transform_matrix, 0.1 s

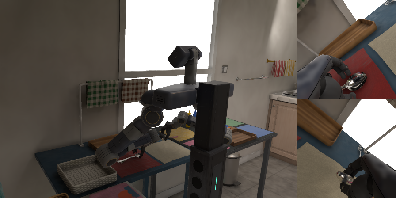R 366 -202 71, 13 -1 -99, 99 -9 13, 1, tips 16 40 123, 23 54 125, 6 57 125, -10 43 56, -22 42 50. L 358 56 32, 24 -2 -97, -97 6 -24, 39, tips 14 -19 124, 24 -73 125, 6 -74 125, -10 -40 66, -22 -40 59. Base. Camera -714 974 706, 72 -66 -22, -67 -74 4
right matrix: 0.094 0.987 0.134 0.366 0.996 -0.093 -0.013 -0.202 -0.001 0.134 -0.991 0.071; gripper: 0.001; thumb: 0.016 0.040 0.123; index: 0.023 0.054 0.125; middle: 0.006 0.057 0.125; ring: -0.010 0.043 0.056; little: -0.022 0.042 0.050
left matrix: -0.065 -0.969 0.238 0.358 -0.998 0.062 -0.019 0.056 0.003 -0.238 -0.971 0.032; gripper: 0.039; thumb: 0.014 -0.019 0.124; index: 0.024 -0.073 0.125; middle: 0.006 -0.074 0.125; ring: -0.010 -0.040 0.066; little: -0.022 -0.040 0.059
base: 0.000 0.000 0.000

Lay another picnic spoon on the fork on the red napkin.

right matrix: 0.094 0.987 0.134 0.366 0.996 -0.093 -0.014 -0.202 -0.001 0.134 -0.991 0.071; gripper: 0.000; thumb: 0.018 0.048 0.120; index: 0.022 0.048 0.123; middle: 0.006 0.055 0.124; little: -0.021 0.042 0.051
left matrix: -0.066 -0.969 0.237 0.357 -0.998 0.063 -0.019 0.058 0.003 -0.238 -0.971 0.047; thumb: 0.015 -0.020 0.124; middle: 0.006 -0.073 0.125; little: -0.021 -0.039 0.060
